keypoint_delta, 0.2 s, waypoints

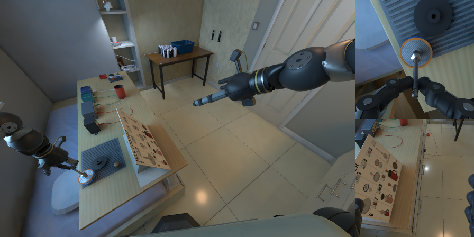R 123 241 360, -51 63 59, 76 0 65, 126, tips 0 -75 145, 23 74 147, 0 74 147, -23 74 147. L -517 572 235, 0 100 1, 100 0 8, 2, tips 0 12 144, 23 -80 145, 0 -8 146, -23 -87 141. Base. Camera 740, 0 71 70, 100 0 0

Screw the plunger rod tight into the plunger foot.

R500500500 L499499501506500500497501498t500501500i500500500m500499500r500500500 B500500500
